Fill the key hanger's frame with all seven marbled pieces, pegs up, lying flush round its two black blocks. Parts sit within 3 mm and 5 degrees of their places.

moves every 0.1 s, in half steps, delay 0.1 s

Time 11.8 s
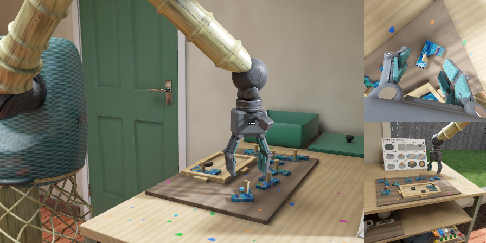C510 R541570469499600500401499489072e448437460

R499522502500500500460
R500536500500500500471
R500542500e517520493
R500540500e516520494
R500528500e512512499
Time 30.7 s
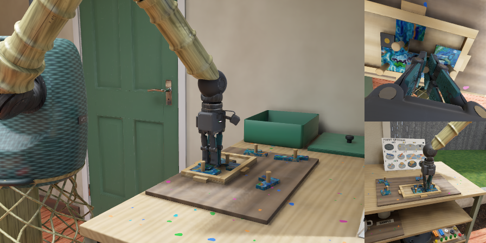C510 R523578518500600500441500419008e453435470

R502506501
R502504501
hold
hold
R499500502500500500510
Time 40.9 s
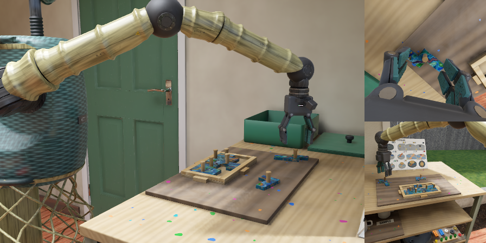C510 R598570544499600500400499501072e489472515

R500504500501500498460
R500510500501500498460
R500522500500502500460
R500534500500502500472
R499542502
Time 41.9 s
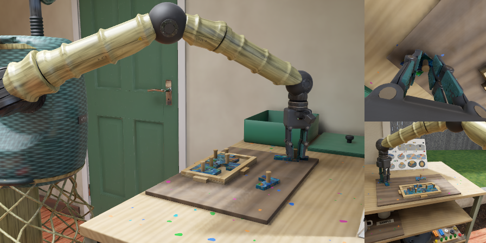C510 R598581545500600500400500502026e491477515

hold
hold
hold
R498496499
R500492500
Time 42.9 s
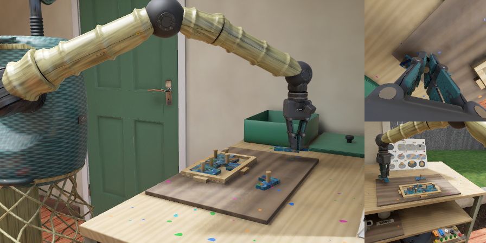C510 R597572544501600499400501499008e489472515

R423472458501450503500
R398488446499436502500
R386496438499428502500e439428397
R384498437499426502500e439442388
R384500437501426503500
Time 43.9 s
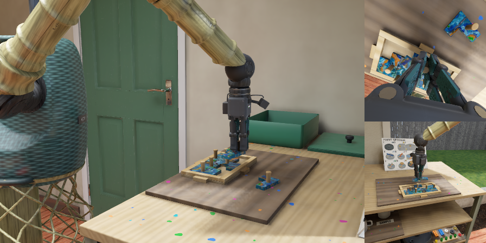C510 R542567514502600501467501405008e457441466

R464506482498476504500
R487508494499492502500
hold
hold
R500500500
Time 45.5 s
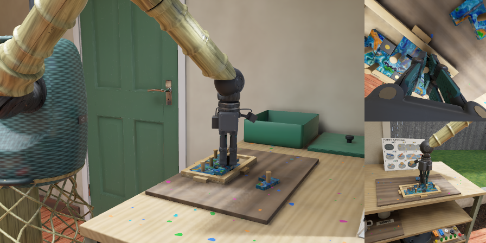C510 R535577510500600501483501401008e456445459

R500508500
R500508500
R500508500
hold
R500502500
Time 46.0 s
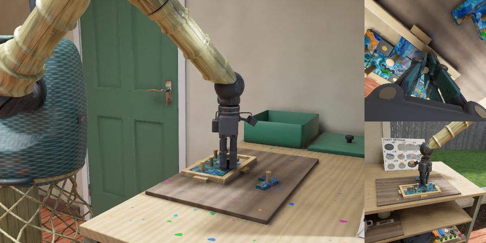C510 R535580510500600501483501401008e457446458

hold
hold
R499500502500500500510
R499500502500500500509
hold
R500500500
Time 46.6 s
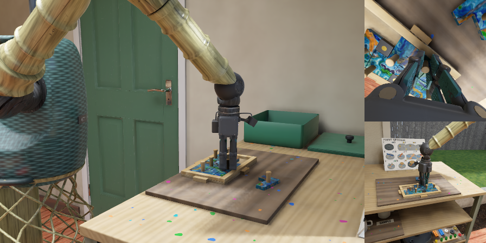C510 R535580510500600501483501401017e457446459

R500498500
R500492500
R500482500
R500464500
R500452500
R507458495500504500500e482490491
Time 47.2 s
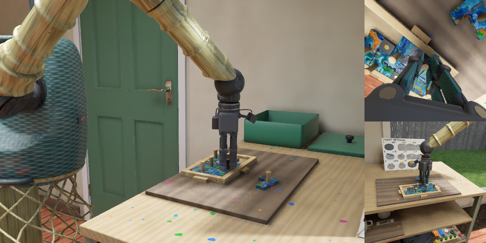C510 R535574510500600501483501401017e454443458

R520472483500508500540
R542488460499516502540
R563498439499526502540
R577502429500532500537e525530494
R579502425498534499500e528534493
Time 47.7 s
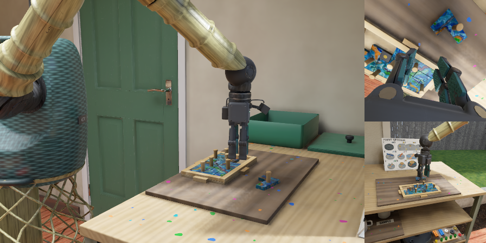C510 R544569502500600501471501404057e454445457

R567500435498530499500
R552500452498522499500
R529502476498512499500
R511504492
R501504498
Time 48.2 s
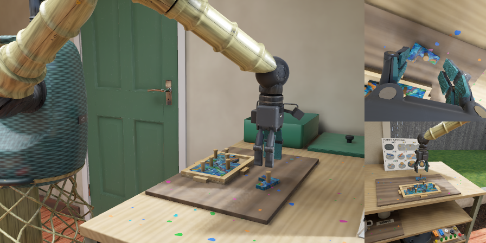C510 R560570487499600500450500414072e461452456

hold
hold
hold
hold
R500502500500500500460
R500508500500502500460
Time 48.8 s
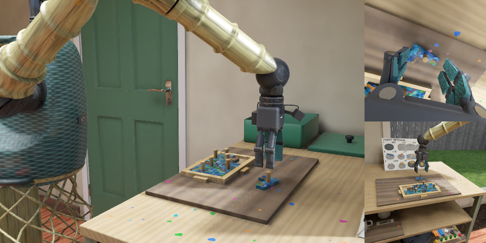C510 R560570487500600500450500414072e461452457

R500522500500502500460
R499536502
R500542500
R500538500500500500460e512522495
R500526500500500500477
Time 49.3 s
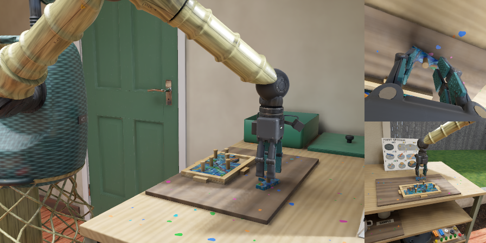C510 R560578487499600500449499414036e463455457

R500514500
R499506502
R499502502501500498474
hold
R500500500500500500500
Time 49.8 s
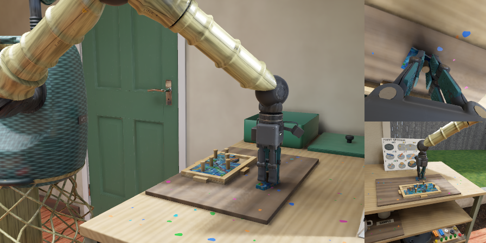C510 R560581487500600500449500414009e464458456

hold
hold
R499492502
R500482500
R499462502
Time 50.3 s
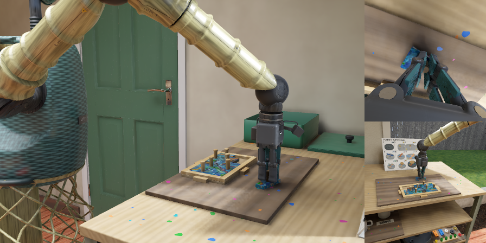C510 R560580487500600500449500414008e464457456

R499444506
R495440524500496500500
R490452548499492502500e490474515
R484472583499488502500e501478530
R478490609500486500500e509478545
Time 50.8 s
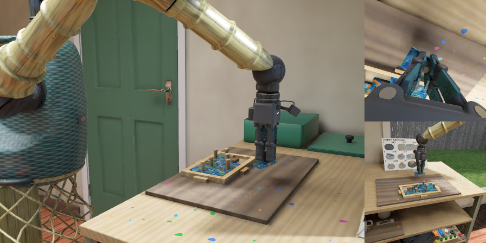C510 R559568494500600500452500412008e461451459

R475496624500484500500e513480555
R474498625500482500500e517484557
R476500617500484500500e516488554
R480502601502486501500
R484504570502490501500
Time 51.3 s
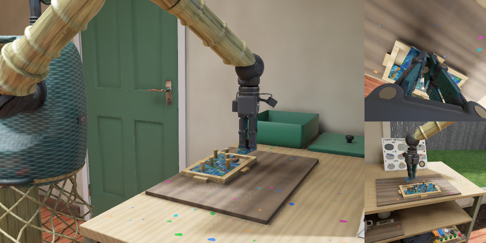C510 R552567526500600499466499406008e464445474

R491506538
R498504513503498499500
hold
R500500500
hold
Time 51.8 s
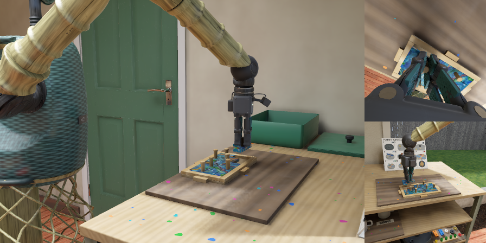C510 R550568534500600500470501405008e466445478

hold
hold
R501508498499496502500
R500516500499492502500
R500526500
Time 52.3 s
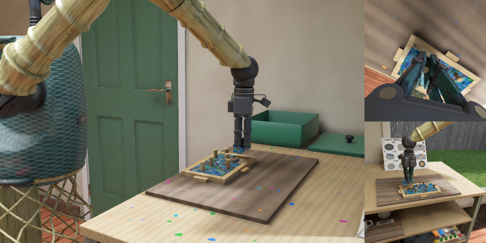C510 R550569534499600500472500404008e466445479

R500530500
R500528500
R499522502e508512497
R499516502
R500512500
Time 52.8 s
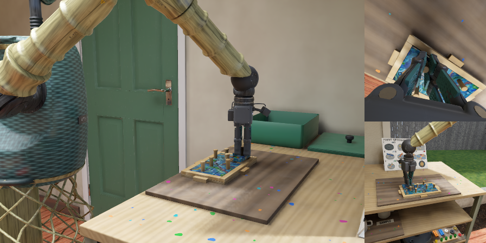C510 R550576534499600500473500404008e469449479

R500508500
R499506502
R499506502
R500506500
R500506500
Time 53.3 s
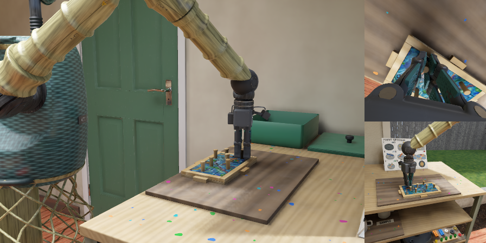C510 R550579534499600500473500404008e470450479

R500504500
hold
hold
R500500500500500500510
R500500500500500500509
hold
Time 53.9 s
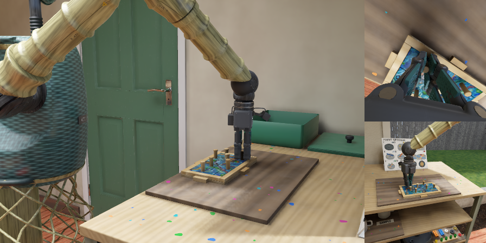C510 R550579534499600500473500404009e470451479

hold
R499496502
R499488502
R497470501
R496446500
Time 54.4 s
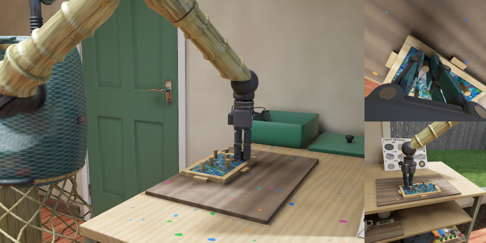C510 R550578534499600500473500404017e470450479

R479426498500500500540e461460483
R451418496500500500540e443446475
R427418491500500500540e427436471
R409422491500500500527e418434471
R417438493e428446474
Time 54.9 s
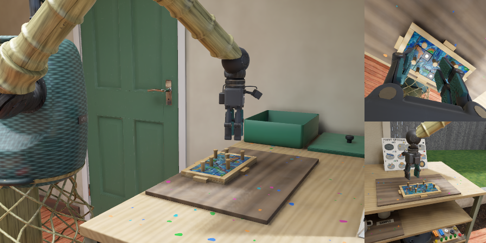C510 R541559533500600500473500404061e457438475

R446462496499500502500e454468484
R476484499e479488492
R493496501
hold
hold
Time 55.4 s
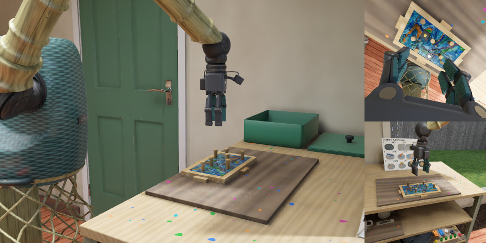C510 R528550532500600500473500404072e446429471

hold
hold
R500500500
hold
hold
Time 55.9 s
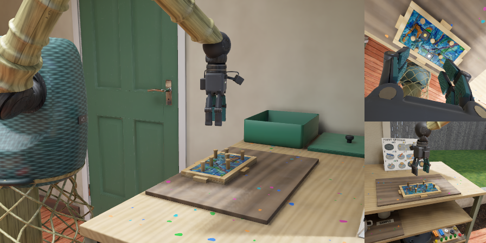C510 R528550532500600500473500404072e446429470

hold
hold
hold
hold
hold
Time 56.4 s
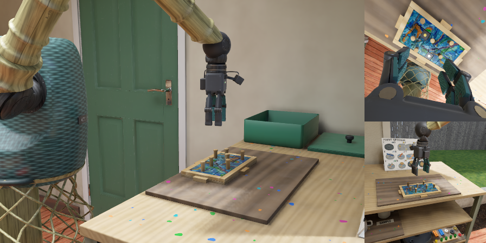C510 R528550531500600500473500404072e446429470

done
